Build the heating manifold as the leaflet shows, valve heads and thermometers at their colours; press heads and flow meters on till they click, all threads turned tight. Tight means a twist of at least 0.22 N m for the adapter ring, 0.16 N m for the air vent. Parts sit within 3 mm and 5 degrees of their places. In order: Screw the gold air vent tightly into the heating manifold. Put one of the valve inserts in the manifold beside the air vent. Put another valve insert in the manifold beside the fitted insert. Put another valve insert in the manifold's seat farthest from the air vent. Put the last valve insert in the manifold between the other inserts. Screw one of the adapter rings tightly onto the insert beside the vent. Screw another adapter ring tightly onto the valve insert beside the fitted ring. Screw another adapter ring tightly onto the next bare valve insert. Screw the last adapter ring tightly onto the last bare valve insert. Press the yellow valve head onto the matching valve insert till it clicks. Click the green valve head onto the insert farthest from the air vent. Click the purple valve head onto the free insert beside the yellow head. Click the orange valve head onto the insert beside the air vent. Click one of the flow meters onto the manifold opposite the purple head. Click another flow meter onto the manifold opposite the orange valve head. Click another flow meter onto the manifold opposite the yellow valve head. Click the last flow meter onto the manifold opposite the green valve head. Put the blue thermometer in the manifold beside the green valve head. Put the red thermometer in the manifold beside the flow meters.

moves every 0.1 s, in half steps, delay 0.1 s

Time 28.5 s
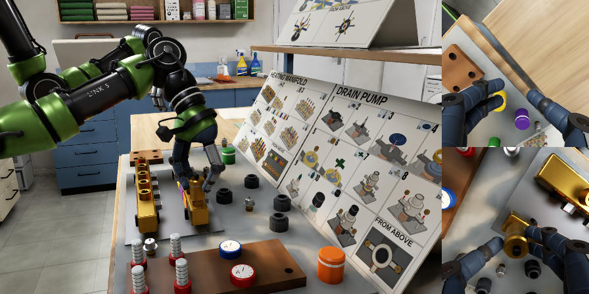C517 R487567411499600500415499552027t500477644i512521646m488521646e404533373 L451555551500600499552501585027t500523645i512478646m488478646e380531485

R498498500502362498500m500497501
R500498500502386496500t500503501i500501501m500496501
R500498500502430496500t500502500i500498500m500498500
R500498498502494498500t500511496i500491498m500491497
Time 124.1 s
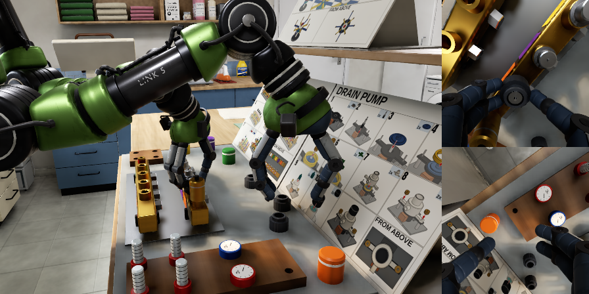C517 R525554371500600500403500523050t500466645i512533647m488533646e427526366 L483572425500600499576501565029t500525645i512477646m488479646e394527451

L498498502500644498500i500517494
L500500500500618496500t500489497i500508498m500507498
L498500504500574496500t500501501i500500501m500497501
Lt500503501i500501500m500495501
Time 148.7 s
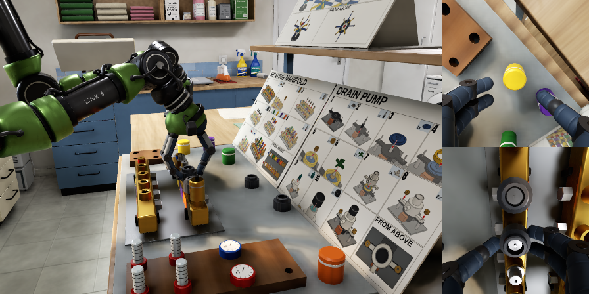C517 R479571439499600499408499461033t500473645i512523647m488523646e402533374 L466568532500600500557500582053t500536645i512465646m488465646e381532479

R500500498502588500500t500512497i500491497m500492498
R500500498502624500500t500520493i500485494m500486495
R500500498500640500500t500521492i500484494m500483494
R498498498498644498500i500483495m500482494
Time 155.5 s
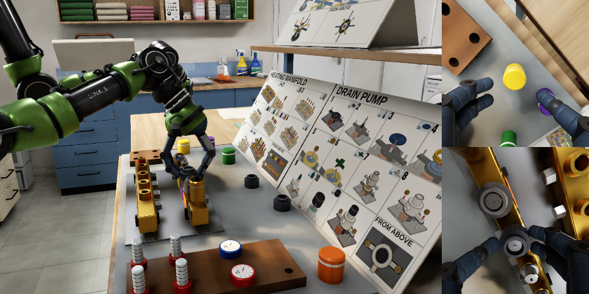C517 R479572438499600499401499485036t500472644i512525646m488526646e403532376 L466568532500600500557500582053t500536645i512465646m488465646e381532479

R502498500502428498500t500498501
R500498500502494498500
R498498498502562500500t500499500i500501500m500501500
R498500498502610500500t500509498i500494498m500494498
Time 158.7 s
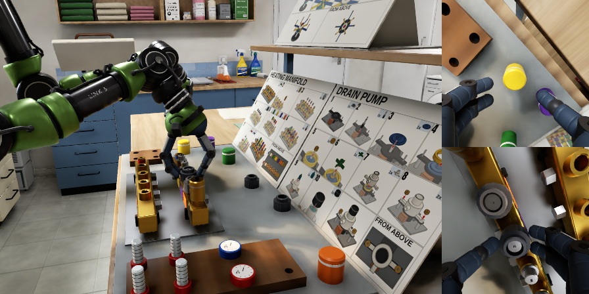C517 R479572438499600499401498485036t500472645i512525646m488525646e403532376 L466568532500600500557500582053t500536645i512465646m488465646e381532479

R502496500504426496500t500498501m500495500
R500496500502494498500
R498498498502560500500t500501500i500501500m500499500
R500498498500608500500t500506499i500497499m500496499
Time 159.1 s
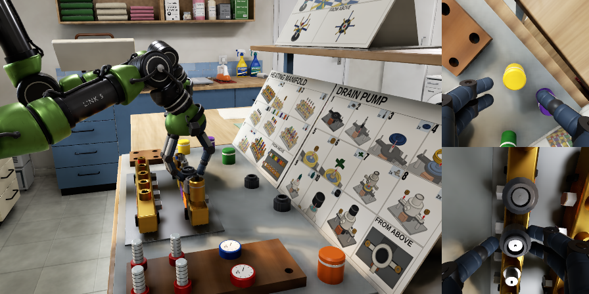C517 R479572438500600499408499461035t500470646i512522646m488523647e401533374 L466568532500600500557500582053t500536645i512465646m488465646e381532479

R500498498500632498500t500514496i500491497m500490497
R500498498500642498500t500521493i500485495m500484494
R500498498500644498500t500520492i500485495m500482493
R500496496498618498500t500510497i500493498m500491497
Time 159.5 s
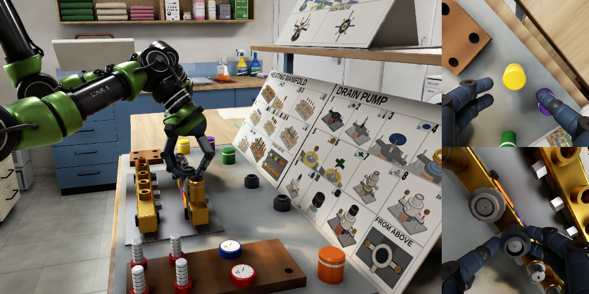C517 R479572438499600501406499534029t500475644i512521646m488522646e405531380 L467568532500600500557500582053t500536645i512465646m488465646e381532479

R500496496498572498500t500499500i500501500m500501500
R500496498498506500500t500497501i500502500m500502500
R500498498500440500500t500496501i500502500m500502500
R500498498500390500500i500501500m500501500
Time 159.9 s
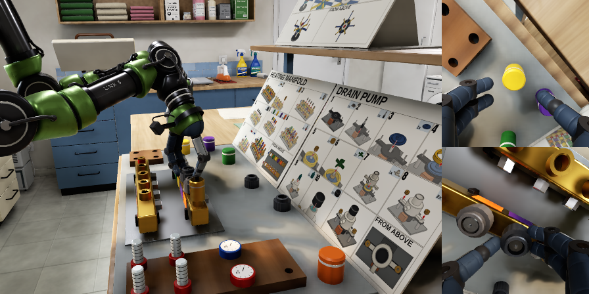C517 R479572438500600500423500564033t500473645i512523646m488524647e410529386 L466568532500600500557500582053t500536645i512465646m488465646e381532479

R498498498500366500500t500498500
R498498500500358498500t500501500
R498498500500358498500t500501500i500502500m500503500
R500498500502382498500t500504500i500496500m500495500
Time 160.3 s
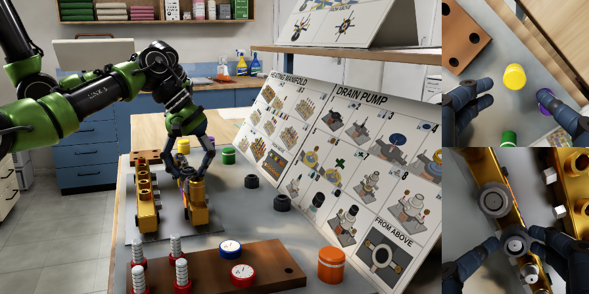C517 R479572439499600499401499485036t500472645i512525646m488525646e403532376 L466568532500600500557500582053t500536645i512465646m488465646e381532479

R502498500502428498500t500504500m500495500
R500498498502494498500t500499500
R498500498502560498500t500503499i500498499m500498499
R498500498502608498500t500512496i500491497m500491497
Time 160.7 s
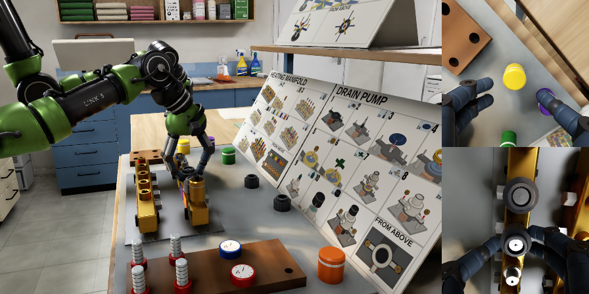C517 R479572439500600499408499461033t500473645i512523646m488523647e402533374 L466568532500600500557500582053t500536645i512465646m488465646e381532479

R500500498500634498500t500521493i500487496m500485495
R500498498500642500500t500522492i500485495m500484494
R498498498500644500500m500484494
R498498496498618498500t500510497i500492498m500492498
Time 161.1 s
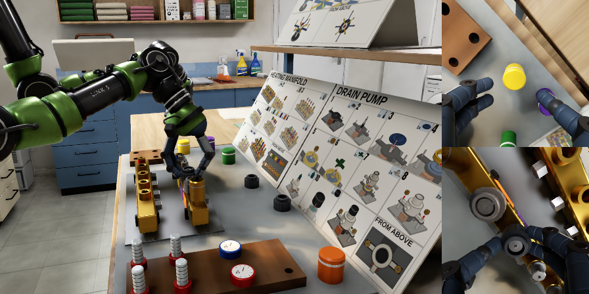C517 R479572438499600501406499534028t500477644i512521645m488522646e405531380 L467568532500600500557500582053t500536645i512465646m488465646e381532479

R498498496498574498500t500499500i500499500m500500501
R498498498498532500500t500498500i500501500m500501500
Rt500497500i500502500m500502500
Rm500501499
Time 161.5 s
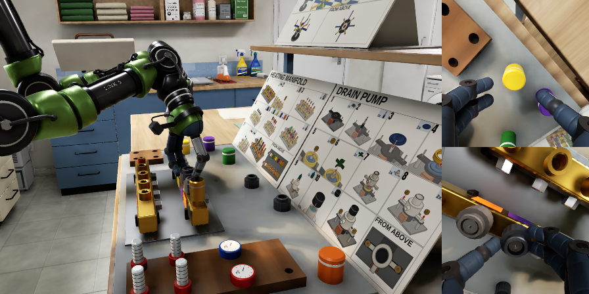C517 R479572438500600500428500569032t500474644i512523646m488524647e410529386 L466568532500600500557500582053t500536645i512465646m488465646e381532479

hold
Rt500501500
hold
R498498498500492500500
R500498498500454500500i500500499
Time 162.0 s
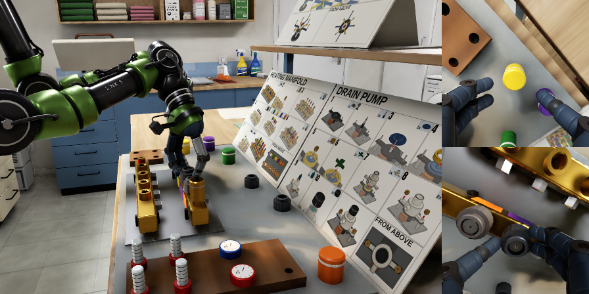C517 R479572438500600500428500570033t500474644i512524646m488525646e410529386 L466568532500600500557500582053t500536645i512465646m488465646e381532479

R500500498500408500500
R498500498500376500500
R498498500502362498500
R498498500502358498500
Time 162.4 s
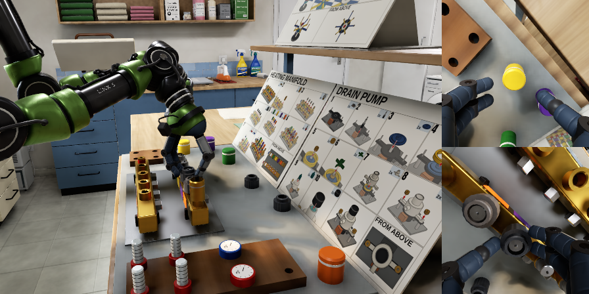C517 R479572438499600499403499525034t500474644i512524645m488525646e405532379 L467568532500600500557500582053t500536645i512465646m488465646e381532479

R500498500502366498500t500498501i500499502m500497501
R500498500502406498500i500498502m500496501
R500498500502458498500i500497501
R500498498502530498500i500495500m500500499
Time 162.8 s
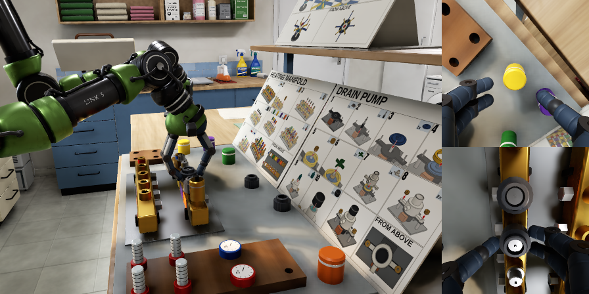C517 R479572439499600499408499461034t500472645i512524647m488523647e402533374 L466568532500600500557500582053t500536645i512465646m488465646e381532479

R500500496500588500500t500504499i500496499m500496499
R500498498500624500500t500513497i500490497m500489497
R500498498500640498500t500521493i500485495m500483495
R500498498500644498500t500521492i500485494m500482494
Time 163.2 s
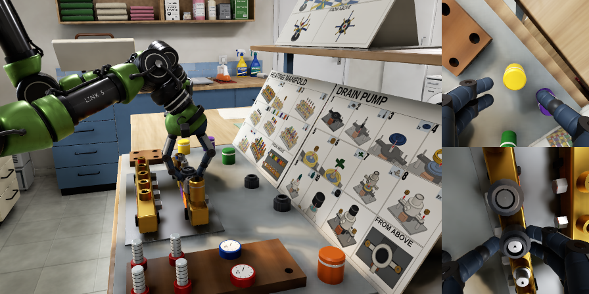C517 R479572438499600500400499493030t500474645i512521646m488522646e403532376 L466568532500600500557500582053t500536645i512465646m488465646e381532479

R500498498498638498500t500515495i500489496m500486496
R500496498498598498500t500504499i500496499m500495499
R500496498498544498500t500498501i500501500m500501500
R500498498498472498500t500497501i500502500m500502500
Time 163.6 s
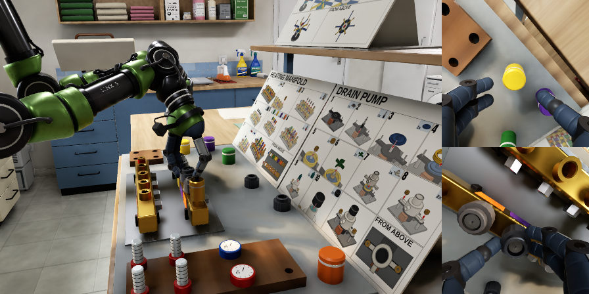C517 R479572438499600501423499564029t500476644i512521646m488522647e409529385 L466568532500600500557500582053t500536645i512465646m488465646e381532479

R500498498500414500500t500496500i500503500m500503500
R500498498500378500500
R498498498500362500500
R498498500500358498500t500501500
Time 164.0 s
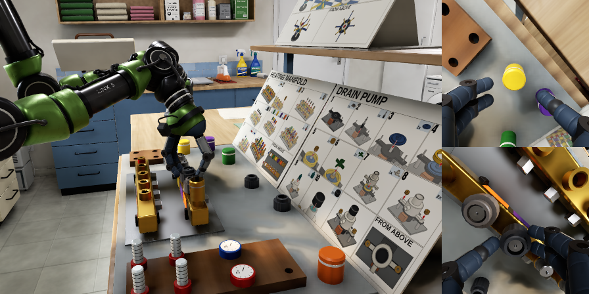C517 R479572439499600500406499535036t500472645i512524647m488525647e406531381 L467568532500600500557500582053t500536645i512465646m488465646e381532479

R500498500502366498500t500503501i500496500m500495500
R502498500502406498500t500504501i500495500m500494500
R502498500504458498500t500499500
R500500498502530498500t500501500i500499500m500499500
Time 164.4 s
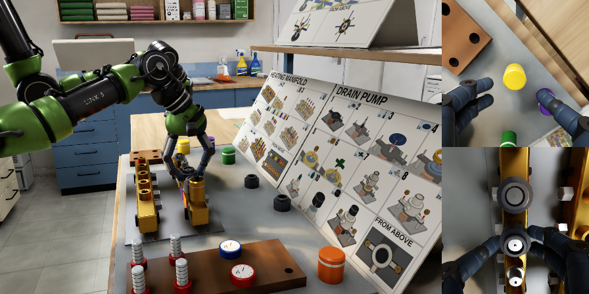C517 R479572439499600499409499458032t500473646i512523647m488523647e402533374 L466568532500600500557500582053t500536645i512465646m488465646e381532479

R498500496502588500500t500509497i500493497m500492497
R498500498500626500500t500518494i500486495m500486495
R500498498500640500500t500523491i500483494m500482493
R500496498498644498500
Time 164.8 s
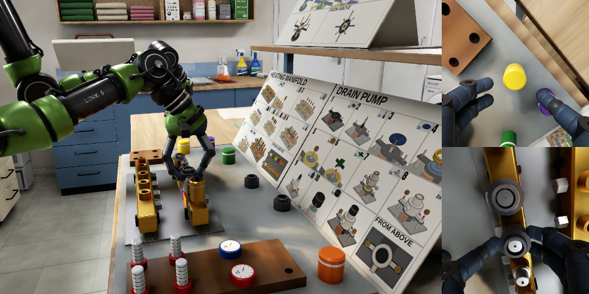C517 R479572438499600500400499493029t500475645i512521646m488521646e403532376 L466568532500600500557500582053t500536645i512465646m488465646e381532479

R498496498498636498500t500516495i500488497m500487496
R500496498498598498500t500505499i500496499m500495499
R500496498498546498500t500499500i500501500m500501500
R500496498498472498500t500497500i500502500m500502500
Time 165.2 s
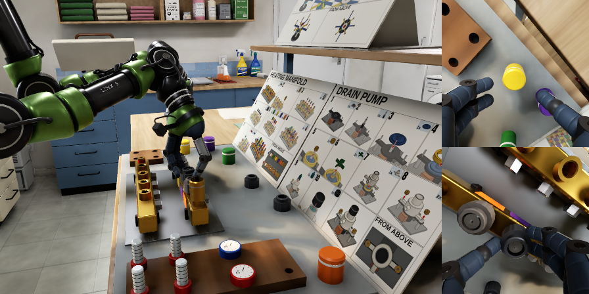C517 R479572438499600501423499563029t500475644i512521646m488522647e409529385 L466568532500600500557500582053t500536645i512465646m488465646e381532479

R500498498500414500500t500497500i500502500m500502500
R500498498500376500500
R498498498500362500500
R498498498500358498500t500502500i500500499
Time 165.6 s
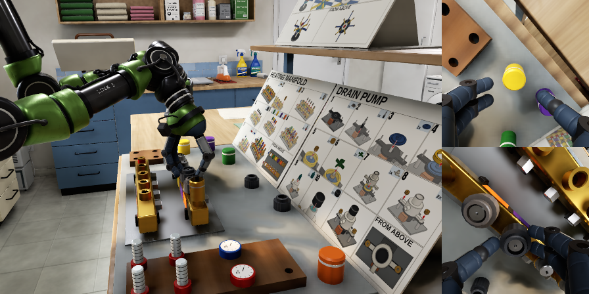C517 R479572439499600500406499535035t500472645i512524646m488524647e406531381 L466568532500600500557500582053t500536645i512465646m488465646e381532479

R500498500502366498500t500502501i500496500m500495500
R500498500502406496500t500498501m500494500
R500498500504458496500
R500498498502530498500t500504499m500497498
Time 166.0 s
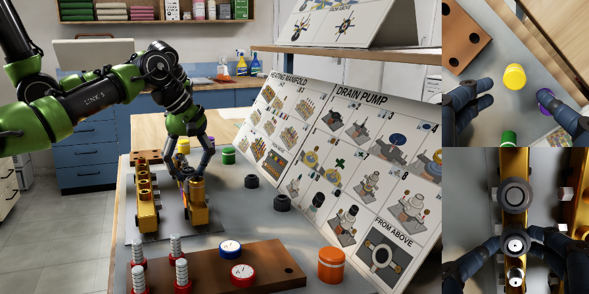C517 R479572439499600499408499461033t500473645i512523647m488522647e402533374 L466568532500600500557500582053t500536645i512465646m488465646e381532479

R500500496502588500500t500514496i500491497m500490496
R500500498500626500500t500521493i500485495m500484494
R500500498500640500500t500521492i500484494m500482494
R500498496500642498500m500482494
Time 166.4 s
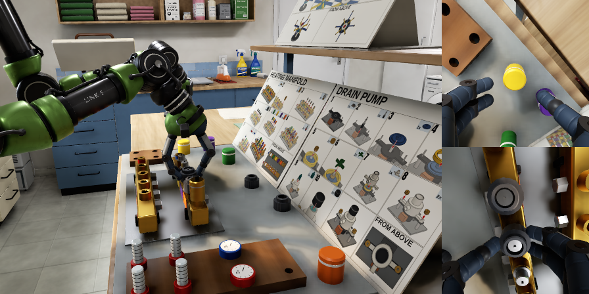C517 R479572439499600500400499493029t500475644i512521646m488521646e403532376 L466568532500600500557500582053t500536645i512465646m488465646e381532479

R500498496498636498500t500515495i500488496m500486496
R500498496498596498500t500505499i500496499m500495499
R500498496498544500500t500499500i500501500m500501500
R498498496500470500500t500497500i500502500m500502500
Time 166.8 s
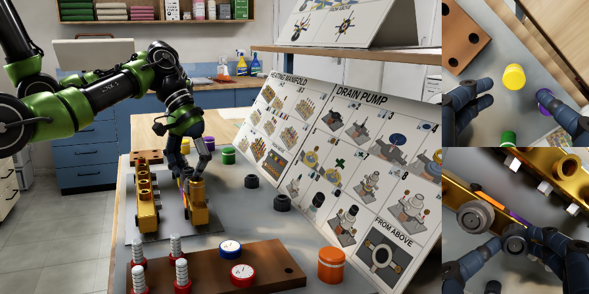C517 R479572439500600501423500564029t500476644i512522646m488521647e409529385 L466568532500600500557500582053t500536645i512465646m488465646e381532479

R498498498500412500500t500497500i500502500m500502500
R498500498500374500500
R498498498500360500500
R500498500500356498500t500501500m500500499
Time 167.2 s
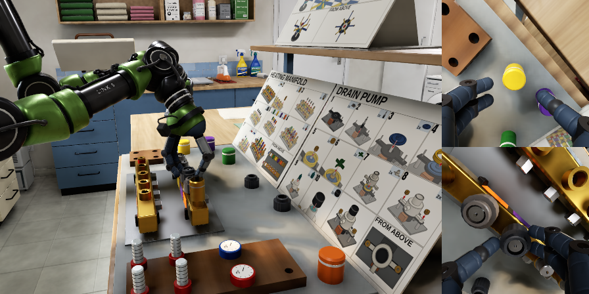C517 R479572439499600500407499536034t500472644i512524646m488524647e406531381 L467568532500600500557500582053t500536645i512465646m488465646e381532479

R500496500502364496500t500498501i500496500m500495500
R502496502502404496500
R502496500502456496500i500496500
R500498498502528498500i500499500m500499499
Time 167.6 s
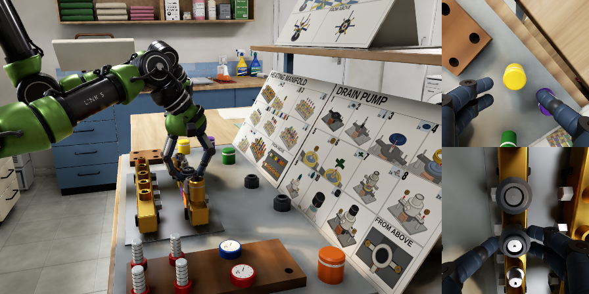C517 R479572439500600499409499459034t500471645i512522647m488522647e401533374 L466568532500600500557500582053t500536645i512465646m488465646e381532479

R500500498502586500500t500508498i500493498m500493497
R500500498502624500500t500517495i500487496m500486495
R502498498500638498500t500522492i500484494m500482493
R502496498498642498500m500482494
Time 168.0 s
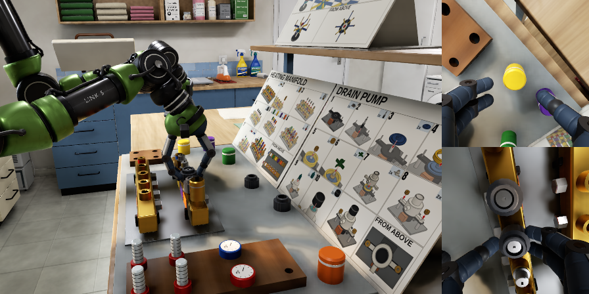C517 R479572438499600500400499493030t500474644i512520646m488521646e403532376 L466568532500600500557500582053t500536645i512465646m488465646e381532479

R500496498498636498500t500515496i500488496m500485496
R500496496498598498500t500504499i500496499m500495499
R500496496498544498500t500498500i500501500m500501500
R500498496500470500500t500497500i500502500m500502500
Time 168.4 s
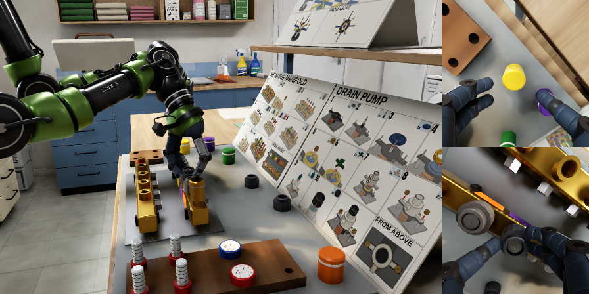C517 R479572438500600501423499564029t500475644i512520646m488522647e409529385 L466568532500600500557500582053t500536645i512465646m488465646e381532479

R500498498500412500500t500497500
R500500498500376500500
R498498500500362500500t500501500m500500499
R500498500500358498500t500502500
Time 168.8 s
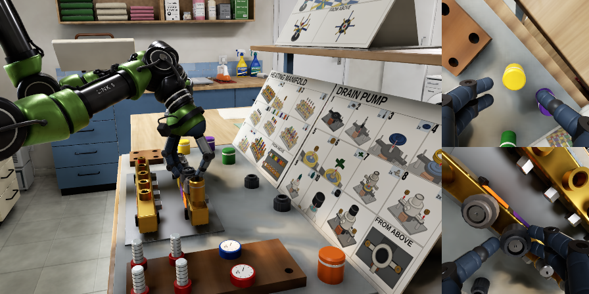C517 R479572438499600500403499526035t500472644i512523646m488524647e405532379 L466568532500600500557500582053t500536645i512465646m488465646e381532479

R500498500502364498500t500501502i500496500m500496500
R502498500502404496500t500497501
R500498500504456496500t500497501i500501500
R500498498502528498500t500504499i500497499m500498499
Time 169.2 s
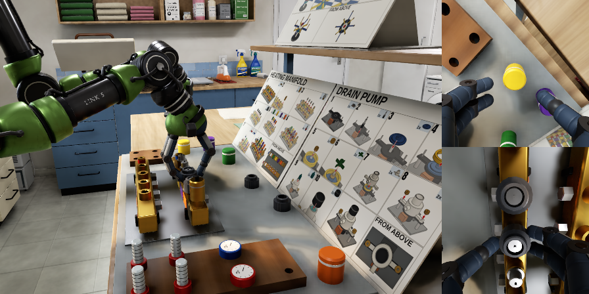C517 R479572439500600499409499458034t500471645i512522647m488522647e401533374 L466568532500600500557500582053t500536645i512465646m488465646e381532479

R500498498502586500500t500514497i500490497m500491497
R500498498500624500500t500521493i500484495m500485495
R500498498500640498500t500521493i500483495m500483494
R500498498500644498500i500483494m500482493
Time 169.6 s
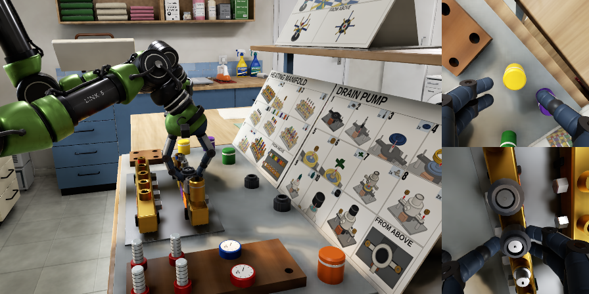C517 R479572438499600500400499503028t500475644i512520646m488521646e404532378 L467568532500600500557500582053t500536645i512465646m488465646e381532479

R498498498498636498500t500515495i500487496m500486495
R500498498498596498500t500505499i500496499m500495499
Rt500499500i500501500m500501500
R500498496500518500500t500498500i500502500m500502500
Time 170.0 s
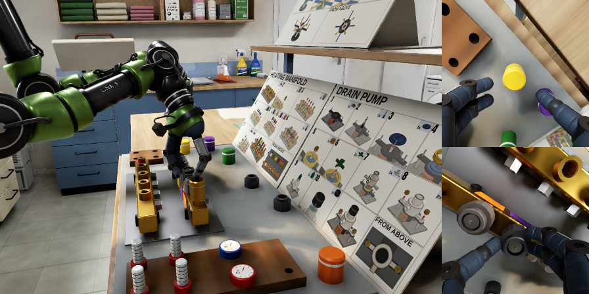C517 R479572438500600500423500564029t500475644i512521646m488522646e409529385 L466568532500600500557500582053t500536645i512465646m488465646e381532479

Rt500497500i500502500m500502500
hold
Rt500500499
Rt500502500
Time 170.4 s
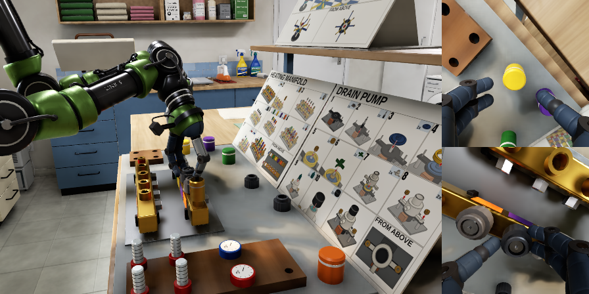C517 R479572438500600500428500569035t500472644i512524647m488525647e410529386 L466568532500600500557500582053t500536645i512465646m488465646e381532479

Ri500500499
R498498500500474500500
R498498500500430500500
R498498500500390500500
R498498498500368498500
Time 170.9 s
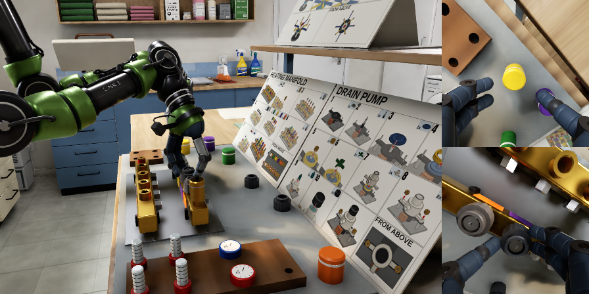C517 R479572438499600500419499559034t500474645i512524646m488525647e409530385 L467568532500600500557500582053t500536645i512465646m488465646e381532479

R498498498500360498500
R498500500502358498500
R500498500502384498500t500498501i500497501m500495500
R500498500502430498500
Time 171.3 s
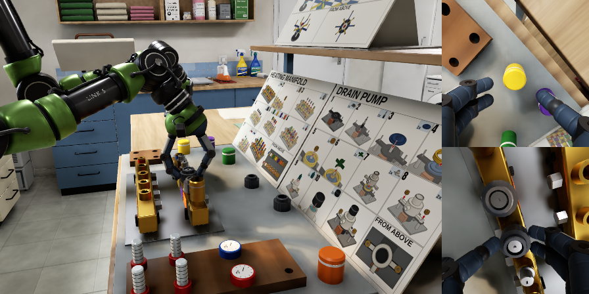C517 R479572438499600499403499474035t500473645i512524646m488525647e402533374 L466568532500600500557500582053t500536645i512465646m488465646e381532479

R500498498502496498500i500497501m500495500
R500500498502562500500t500502499i500499499m500498499
R500500498502608500500t500510498i500493498m500493498
R500498498500634498500t500518495i500488496m500487496
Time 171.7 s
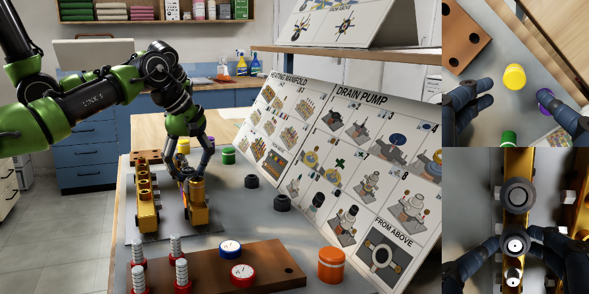C517 R479572438499600500403499475032t500473645i512522646m488522647e402533375 L466568532500600500557500582053t500536645i512465646m488465646e381532479

R500498498498642498500t500522492i500484495m500483494
R500498496498644498500
R498498496498618498500t500510497i500492498m500491497
R498496496498572498500t500499500i500500501m500500501
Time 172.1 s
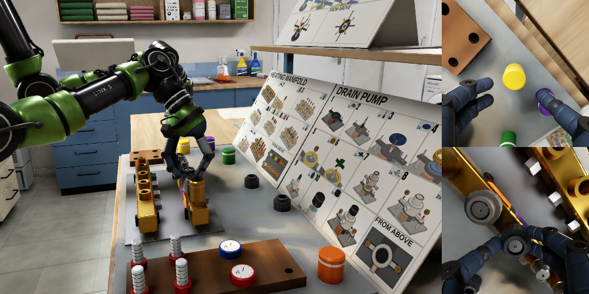C517 R479572438500600501415499552028t500476644i512521646m488521646e408530384 L467568532500600500557500582053t500536645i512465646m488465646e381532479

R498498496498506500500t500497501i500501500m500501500
R500498498500438500500t500497501i500503500m500502500
R500500498500390502500t500497500i500502499m500502499
R500498498500366500500
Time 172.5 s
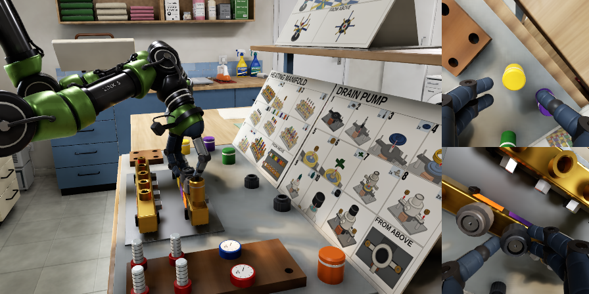C517 R479572439500600500415500553034t500473645i512524647m488524647e407530382 L466568532500600500557500582053t500536645i512465646m488465646e381532479

R498498498500358498500t500501500
R498498500502358498500t500501500i500502500m500503500
R500498500502382496500t500504500i500496500m500496500
R502498500502428496500t500499500
